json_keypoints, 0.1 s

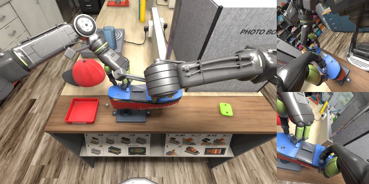R 412 -62 1005, 4 -1 -100, 97 -26 4, 24, tips 15 27 124, 24 66 125, 6 66 125, -10 40 66, -21 39 60. L 468 76 1008, -3 -3 -100, 42 91 -4, 24, tips 15 -27 124, 24 -66 125, 7 -66 125, -10 -40 66, -21 -39 59. Base. Head 0 50. Camera 101 0 1397, 64 0 -77, 0 -100 0
{"right": {"points": [407.3, -60.7, 1125.3, 390.6, -55.9, 1004.5, 433.2, -67.2, 1006.2], "thumb": [14.8, 27.3, 124.2], "index": [23.7, 66.3, 125.2], "middle": [6.4, 66.5, 125.4], "ring": [-9.9, 40.3, 66.3], "little": [-21.1, 38.7, 59.9]}, "left": {"points": [471.2, 79.1, 1127.4, 477.1, 95.4, 1006.7, 458.6, 55.7, 1008.4], "thumb": [15.2, -27.3, 124.3], "index": [23.8, -66.2, 124.9], "middle": [6.6, -66.0, 125.3], "ring": [-9.8, -40.3, 65.8], "little": [-21.4, -38.8, 59.3]}, "base": [0.0, 0.0, 0.000], "head": [-0.001, 0.872]}

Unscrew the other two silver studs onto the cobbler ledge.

{"right": {"points": [407.2, -60.9, 1125.3, 391.3, -56.3, 1004.6, 432.3, -67.1, 1006.2], "thumb": [14.8, 29.3, 124.2], "index": [23.7, 64.3, 125.2], "middle": [6.4, 64.0, 125.4], "ring": [-9.9, 40.6, 66.0], "little": [-20.8, 38.6, 60.0]}, "left": {"points": [471.3, 79.2, 1127.5, 476.7, 94.8, 1006.8, 459.0, 56.5, 1008.4], "thumb": [15.2, -29.7, 124.3], "index": [23.8, -64.8, 124.9], "middle": [6.6, -63.5, 125.3], "ring": [-9.9, -40.2, 66.1], "little": [-20.7, -39.2, 58.5]}}
